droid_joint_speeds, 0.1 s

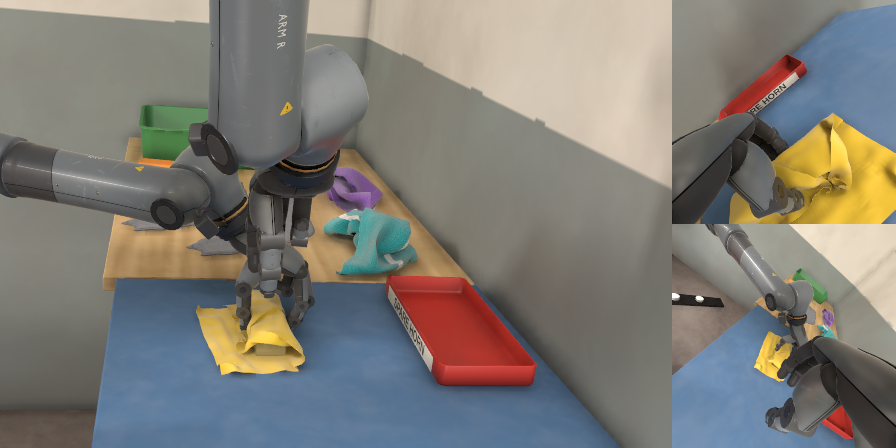R joints 131 52 -144 131 66 5 39, 446 -16 192, 0 1 -100, 25 97 1, 40, tips 17 18 124, 26 75 124, 6 75 124, -13 40 67. L joints 9 46 -33 111 24 -58 33, 544 215 22, -1 0 -100, -98 22 1, 38, tips 16 -11 124, 25 -66 125, 6 -66 125, -13 -41 58. Torso joints 683. Camera 183 -753 494, 39 87 -30, 92 -38 10

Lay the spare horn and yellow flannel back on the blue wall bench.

[0.00, 0.01, 0.00, 0.01, 0.00, -0.01, -0.01, 0.58, 0.000, 0.000, 0.000, 0.000, 0.000, 0.000, 0.000, 0.000, 0.000, 0.000, 0.000, 0.000, 0.05, 0.04, 0.04, 0.08, 0.07, -0.10, 0.00, 0.76, 0.000, 0.000, 0.000, 0.000, 0.000, 0.000, 0.000, 0.000, 0.000, 0.000, 0.000, 0.000, 0.000]
